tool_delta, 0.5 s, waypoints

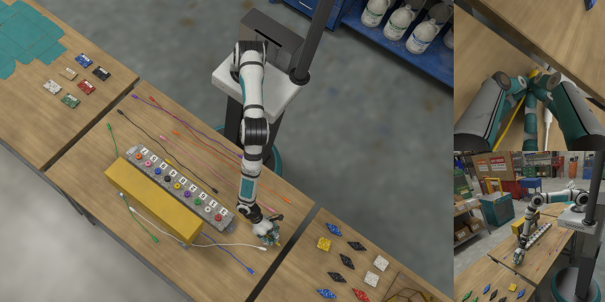R 319 1937 475, 56 72 -41, -75 21 -63, 8, tips 0 -12 145, 10 -4 144, 7 9 144, -5 11 145, -10 -5 145. Base. Camera 1965, 5 90 42, 100 -6 0

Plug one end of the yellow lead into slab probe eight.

R520494478500500500492t500505497i496502498m495495496r503491495l508504495 B500500500
